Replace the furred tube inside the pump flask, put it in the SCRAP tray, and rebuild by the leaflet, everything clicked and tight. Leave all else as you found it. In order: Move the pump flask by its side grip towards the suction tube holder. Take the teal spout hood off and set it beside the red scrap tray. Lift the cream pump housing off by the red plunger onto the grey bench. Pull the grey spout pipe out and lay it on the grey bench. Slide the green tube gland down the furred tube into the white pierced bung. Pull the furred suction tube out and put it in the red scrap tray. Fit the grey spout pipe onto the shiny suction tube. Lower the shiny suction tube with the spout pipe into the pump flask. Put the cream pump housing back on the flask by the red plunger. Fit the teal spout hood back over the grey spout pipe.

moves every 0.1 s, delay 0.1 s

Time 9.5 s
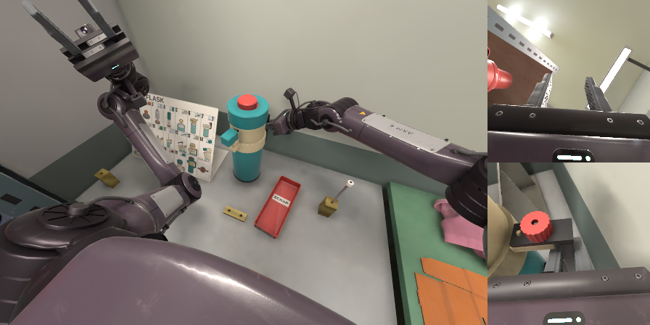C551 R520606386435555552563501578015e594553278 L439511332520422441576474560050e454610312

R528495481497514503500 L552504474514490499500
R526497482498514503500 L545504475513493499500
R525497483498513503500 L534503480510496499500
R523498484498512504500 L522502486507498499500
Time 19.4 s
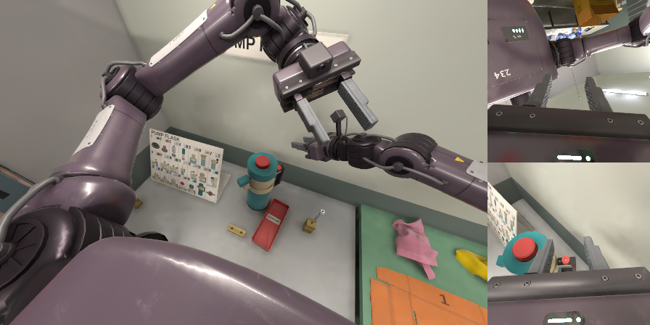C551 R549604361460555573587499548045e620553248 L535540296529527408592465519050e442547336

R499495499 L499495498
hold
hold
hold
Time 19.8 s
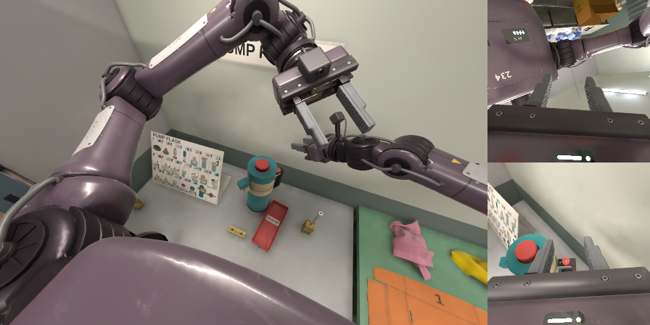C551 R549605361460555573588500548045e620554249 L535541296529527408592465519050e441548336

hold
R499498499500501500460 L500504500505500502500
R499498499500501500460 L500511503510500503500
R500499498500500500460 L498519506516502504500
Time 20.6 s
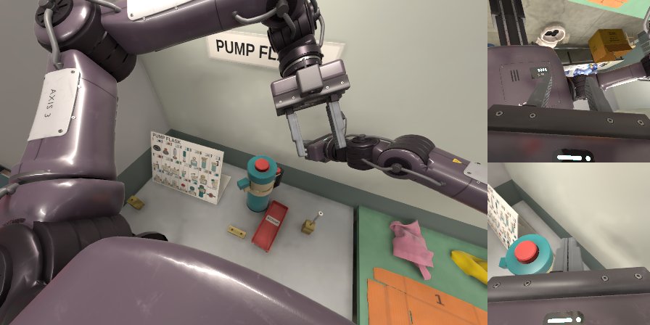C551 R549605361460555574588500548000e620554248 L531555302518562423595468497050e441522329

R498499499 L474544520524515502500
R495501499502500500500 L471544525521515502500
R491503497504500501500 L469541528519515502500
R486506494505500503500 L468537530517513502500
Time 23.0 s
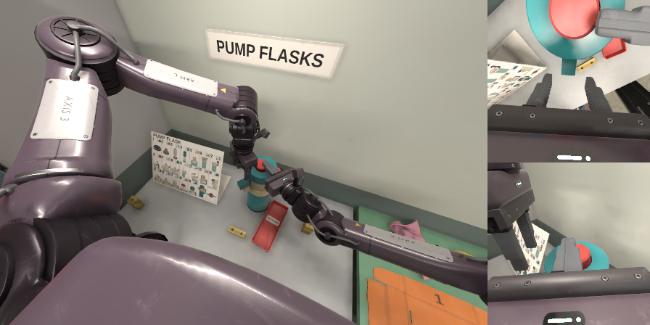C551 R519622353452512587588500548000e612584253 L500632346499600500548500412050e435529331

R495511507 L501532499
R498508502 L501525499
R500507498 L500520498
R501506497 L500517497
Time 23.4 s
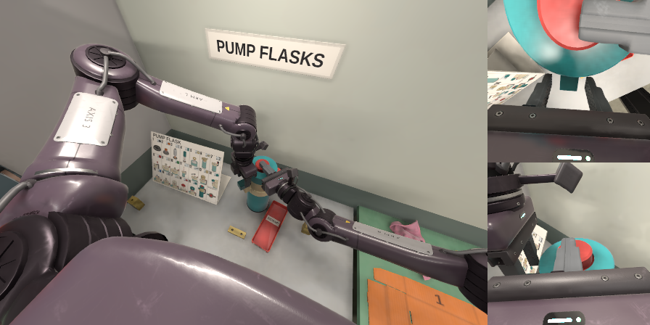C551 R518627355452512587588500548000e608587255 L500646346500600500548500412050e437538333

R501505497 L500515498
L500514499
L500508500
hold
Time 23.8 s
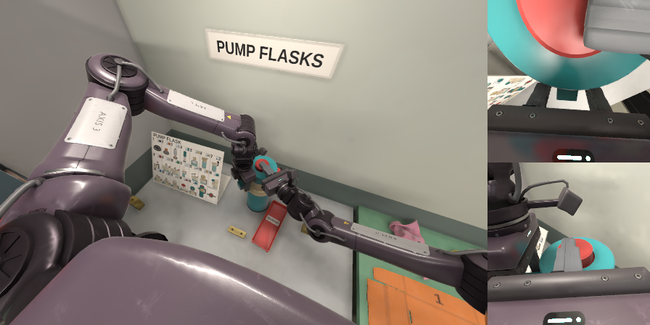C551 R518627356452511587588500548000e607588256 L500652346500600500548500412050e438542335

R501505498498500499500
L500499499500500500495
hold
hold
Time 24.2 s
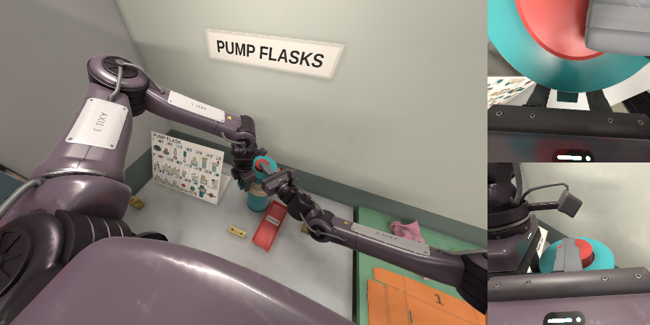C551 R518627356452511587588500548000e608588256 L500652346500600500548500412050e439543335

hold
L500499500500500500495
hold
L500499499500500500495
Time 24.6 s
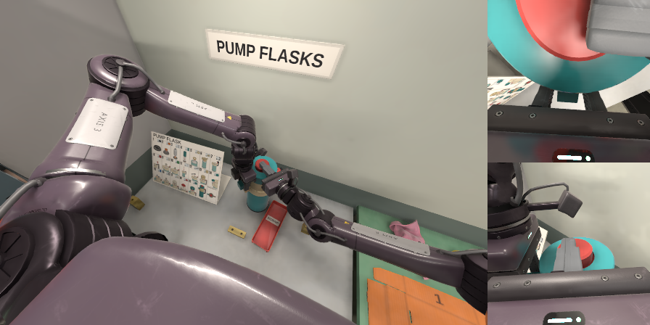C551 R518627356452511587588500548000e608588256 L500652346500600500548500412040e439543335

hold
L500499499500500500495
hold
L500500499500500500495
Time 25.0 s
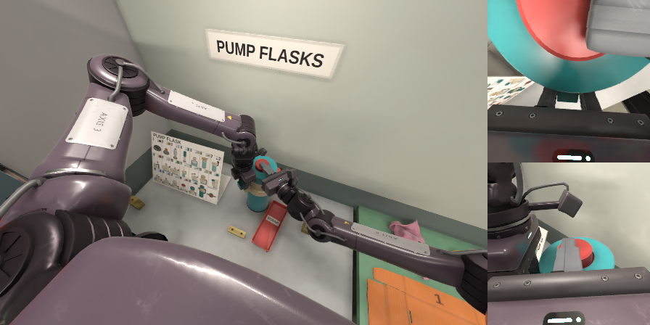C551 R518627356452511587588500548000e608588256 L500652346500600500548500412030e439543335

hold
L500499499500500500495
hold
L500500499500500500504
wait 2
R501507498 L500496499500500500492
R501510498 L500492499
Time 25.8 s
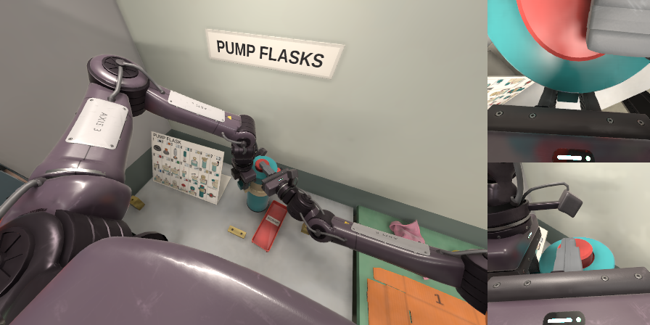C551 R518627356452511587588500548000e608588256 L500652346500600500548500412029e439543335

R501513496 L500488499
R501515495 L500489499
L500490499
L500489500
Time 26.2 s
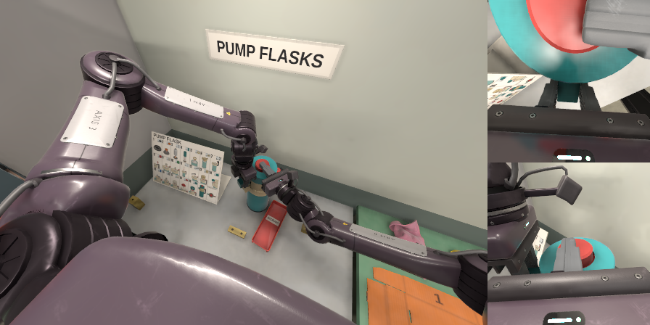C551 R518627356452508587588500548000e607589257 L500648347500600501548500412028e438541335

L500487500
L500486500
L500490500
hold
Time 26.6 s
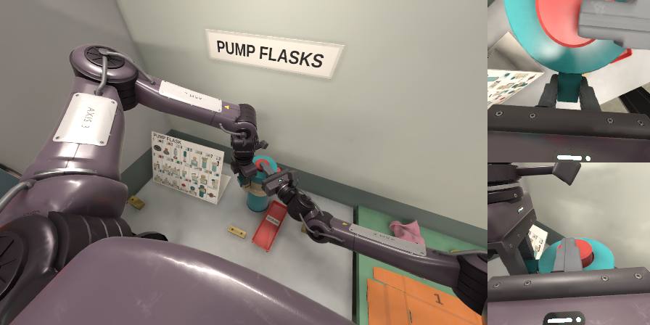C551 R518627356452508587588500548000e607589256 L501643347500600500548500412028e436538334

hold
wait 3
L500500501
L500501502
hold
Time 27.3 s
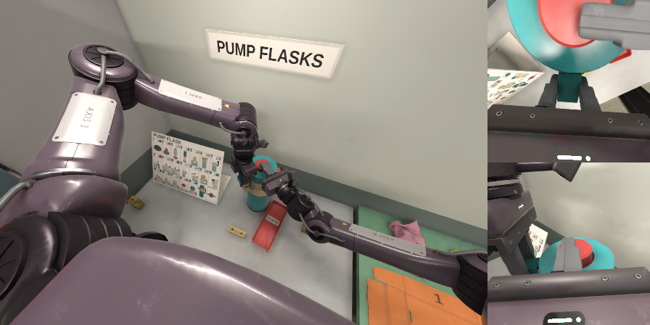C551 R518627356452508587588500548000e607589256 L501642347500600500548500412028e436538334

hold
hold
R501508497 L499497492e500496499
R502501496 L498494483e498494498
R504493492 L498493475501499501500
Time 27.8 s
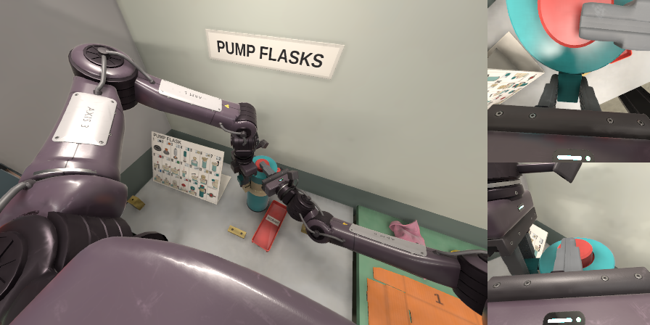C551 R518627356452509587588500548000e607589256 L500642346500600500548500412028e436537334

R507486486498500499540 L499494468503497501500
R515488476498500499540 L502505463505491502500
R524499467497500498540 L505519461505485502500
R532516470491500494540e521481475 L507530461504482501500
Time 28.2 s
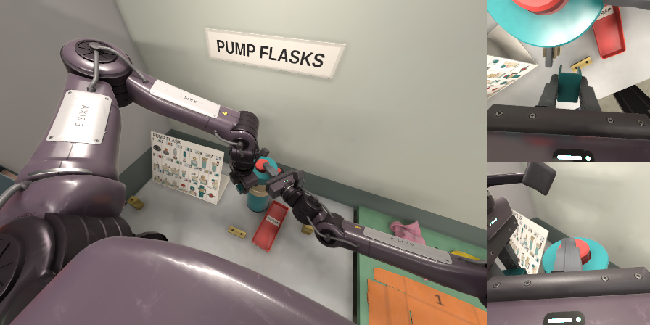C551 R521624349452513587588500548003e613584250 L500642333498600504554505416028e437537333

R536530479485500491532e518477480 L508536463503481500500
R537538486482501490500e513479486 L507540466502480499500
R536542490481501489500 L506541467500479497500
R531543500484500491500 L505540467499479497500
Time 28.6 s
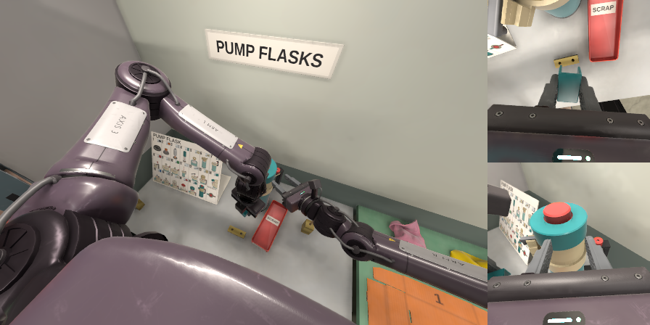C551 R536635340456535583588499548050e620576241 L503657317496600508575509435028e449548337

R525542512489500493500 L505540467499480497500e521537498
R517540524494500496500 L506541466499480497500e521536496
R511536533497500499500 L506541466498479498500
R506532536 L506540466497479498500
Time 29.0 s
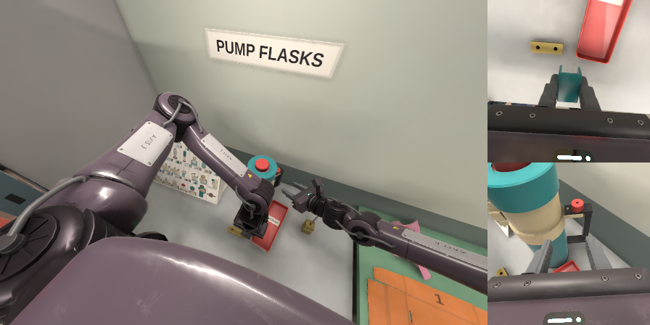C551 R548654345460553575588499548050e619576245 L506675303498600506592504461028e459564336

R503529534499500500500 L505540467497479497500
R501520526 L503543472498482498500
R501512516 L502545477498486499500
R501506506 L502542486499492499500
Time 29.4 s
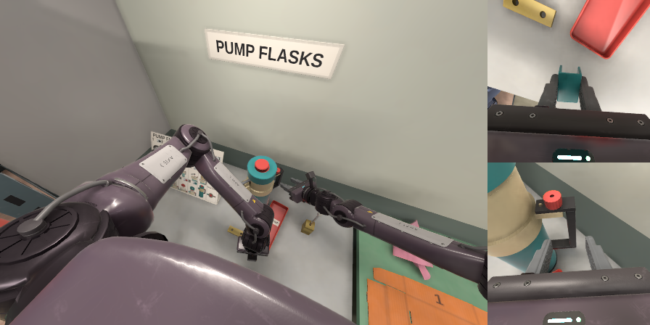C551 R550666359460554574588500548050e610583255 L508694288499600501600501491028e464582330

R500501501 L501536495e497526487
L500526500e494519491
L499517500
L499511500
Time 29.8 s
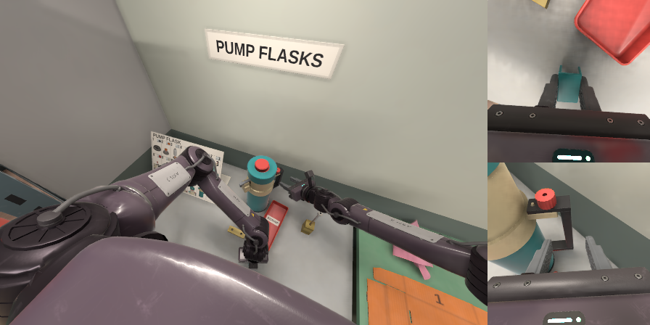C551 R550668361460554574588500548050e609584257 L509710285500600500600500498028e464594325

L499509499
R499499499500499500500
L500501499
hold
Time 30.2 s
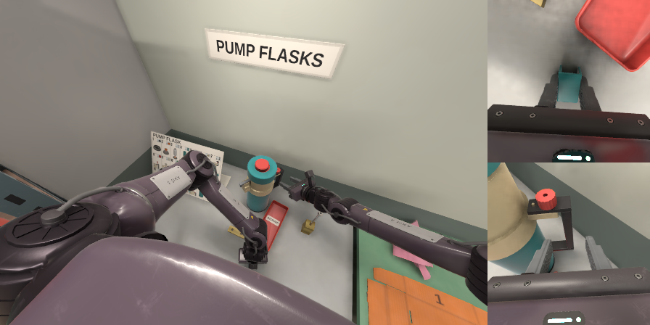C551 R550668361460554574588500548050e609584257 L509714285500600500600500498029e464596323

hold
L499502500
L499503500e496504498
Le495505498
hold
